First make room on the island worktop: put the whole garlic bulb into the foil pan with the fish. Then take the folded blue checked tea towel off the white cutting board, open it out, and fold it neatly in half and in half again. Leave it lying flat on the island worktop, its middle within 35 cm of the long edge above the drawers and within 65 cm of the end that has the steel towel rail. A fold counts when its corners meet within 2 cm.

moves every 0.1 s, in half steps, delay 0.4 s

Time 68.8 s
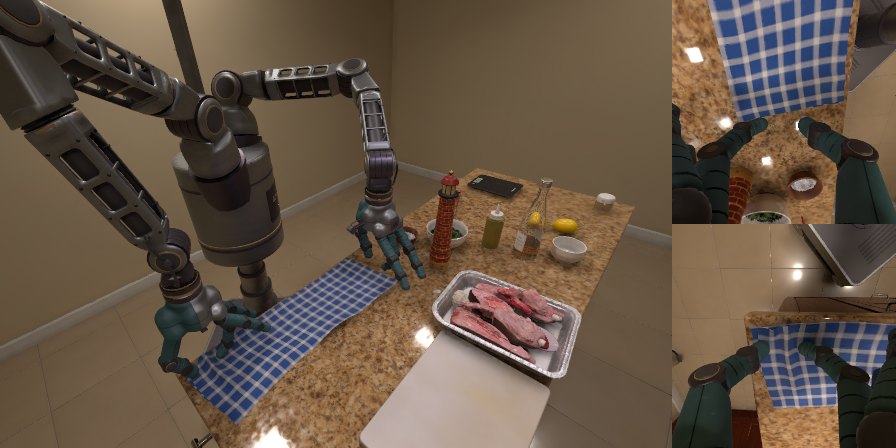C532 R406684381496600496571506570050t500459732i537664706m500538735r463664706e377491388 L525676468498600503438496579051t500539732i537336706m500460735r463335706e517545568

hold
hold
L499498502
hold
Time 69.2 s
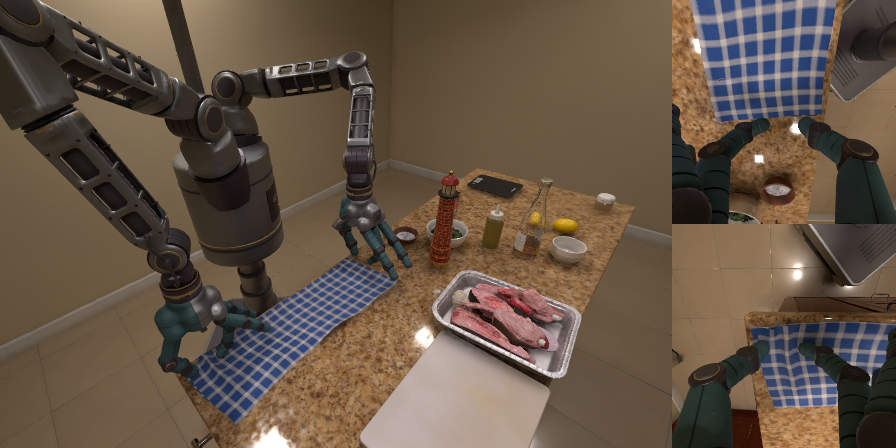C532 R406684381496600496572506570050t500459732i537664706m500538735r463664706e377491388 L515677474501600499431502572049t500539732i537336706m500463735r463335706e518541575

hold
L494504501
R497506500500500500500 L488512498
R496506502501500498500 L478522495
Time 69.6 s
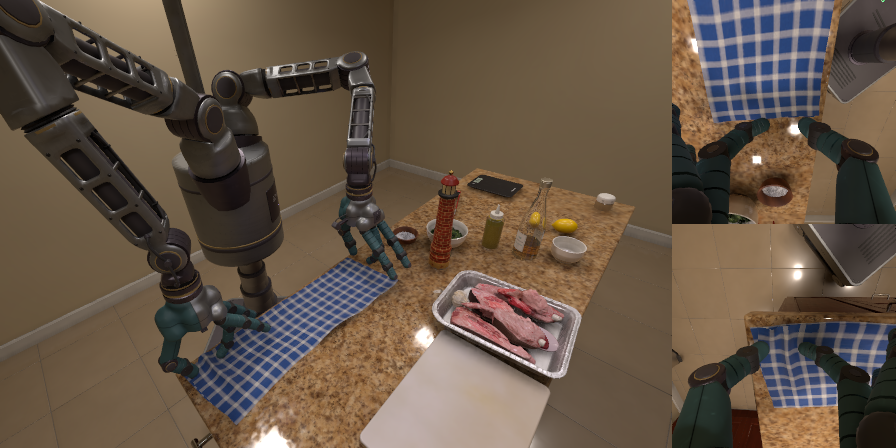C532 R406684381496600496571506570050t500459732i537664706m500538735r463664706e377491388 L515677474500600500430500572049t500539732i537336706m500463735r463335706e518542575

R494506501503500497500 L475526493
R494506501503500497500m500506502 L479526494
R496506499503500497500 L487522497
R496506499503500500500 L494516501
